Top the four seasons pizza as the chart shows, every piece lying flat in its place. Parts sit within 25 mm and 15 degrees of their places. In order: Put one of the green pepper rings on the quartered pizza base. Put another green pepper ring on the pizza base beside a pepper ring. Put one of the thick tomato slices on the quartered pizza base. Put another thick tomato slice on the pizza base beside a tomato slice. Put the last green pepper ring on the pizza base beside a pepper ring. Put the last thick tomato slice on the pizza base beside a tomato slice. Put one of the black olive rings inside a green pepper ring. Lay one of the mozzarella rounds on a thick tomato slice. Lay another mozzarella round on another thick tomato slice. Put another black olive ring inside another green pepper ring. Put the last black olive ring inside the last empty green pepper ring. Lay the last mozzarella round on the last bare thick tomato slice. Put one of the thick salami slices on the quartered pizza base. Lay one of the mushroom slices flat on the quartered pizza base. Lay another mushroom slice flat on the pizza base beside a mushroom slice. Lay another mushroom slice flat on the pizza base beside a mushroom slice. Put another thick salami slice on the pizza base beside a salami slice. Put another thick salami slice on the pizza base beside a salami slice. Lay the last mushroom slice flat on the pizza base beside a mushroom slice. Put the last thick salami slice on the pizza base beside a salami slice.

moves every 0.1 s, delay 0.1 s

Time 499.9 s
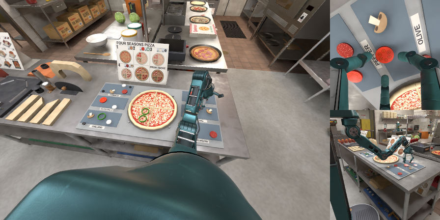C555 R558644368500600500411500455061t500461653i533519653m467519652e525620306 E523555

hold
hold
R499507500
R499514500500499500500
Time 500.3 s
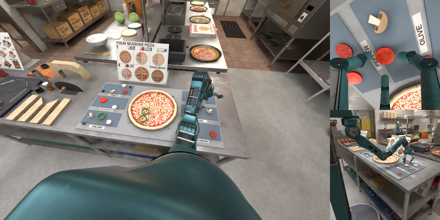C555 R558646368500600500411500455061t500461653i533519653m467519652e525621306 E523555

R499520501
R499521501
R498517501
R499512500
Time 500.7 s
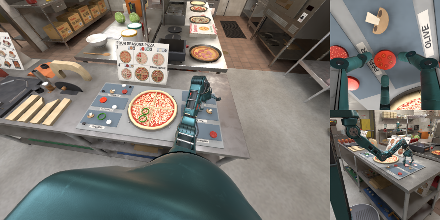C555 R558653368500600500411500455061t500461653i533519653m467519652e524623303 E523555

hold
R500503500
hold
Rt500506499i496498500m504498500
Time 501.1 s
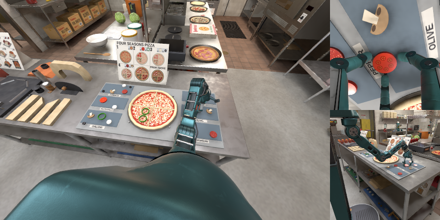C555 R558655368500600500411500454060t500461653i533519652m467519652e524624303 E523555

hold
Rt500506500
Rt500505500i496498500m504498500
Rt500504500i496498500m504498500
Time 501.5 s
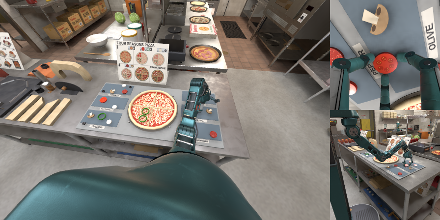C555 R558655368500600500411500454052t500468652i531518652m470517652e524624303 E523555

Rt500505500i496498500m504498500
Rt500501500i500500501m500500501
Rt500503499i496497499m504498499
Rt500504498i494497498m505497498
Rt500505498i493496498m506496498
R500500500
R500496500
R500489501i495497499
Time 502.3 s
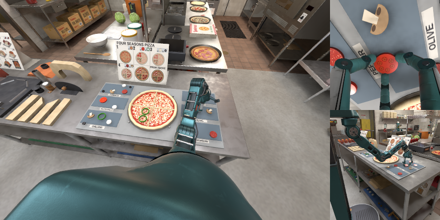C555 R558655368500600500411500454046t500471652i528516652m472516652e523624303 E523555

R500481501
R500480500
R500485499
R500491500
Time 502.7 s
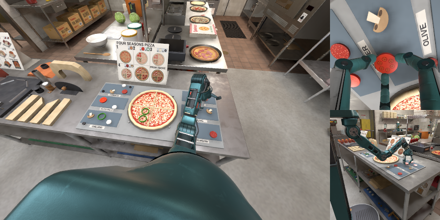C555 R558649368500600500411500454046t500471652i528516652m473516652e524622305 E523555

R500496500
hold
hold
R494497501500499500500
R487493502500498500500
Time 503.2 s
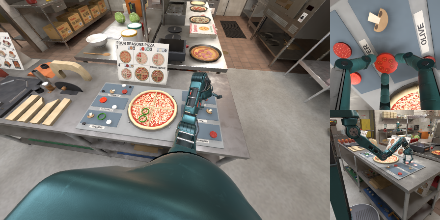C555 R558647368500600500411500455045t500471652i528516652m473516652e524621305 E523555

R475491503500496500500
R464491504500495500500
R454493505500494500500
R449494506500493500500
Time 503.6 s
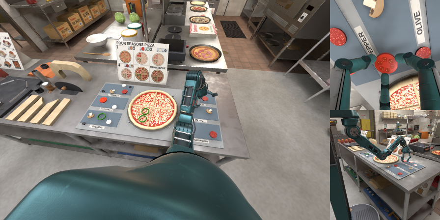C555 R548644370500600500413500450045t500471652i528516652m473516652e519621306 E523555

R447496506499493500500
R447497506499494500500
R446498506500494500500
R447499506500494500500
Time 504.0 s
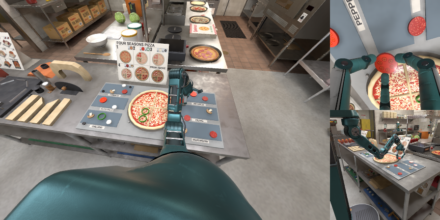C555 R526642372500600500419500442045t500471652i527516652m473516652e508622308 E523555

R447500506500494500500
R447501507500494501500
R447502506500493501500
R447502506500493501500
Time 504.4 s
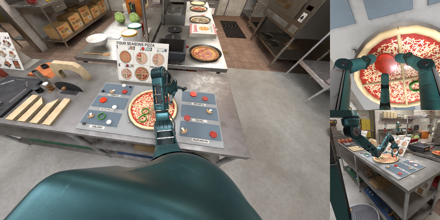C555 R504642375501600500424500435045t500471652i527516652m473516652e497620309 E523555

R448503506500494500500
R450505506500494500500m504496499
R455508505500494500500m504496499
R462511504500495501500i496497499m504496499
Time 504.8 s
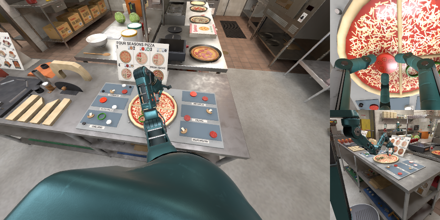C555 R482643377501600500430500428045t500471652i527516652m473516652e486617309 E523555

R476516503m504496498
R488519502501499501500m504496498
R496517500m504496498
R499512500t500503499i497498499m503497499
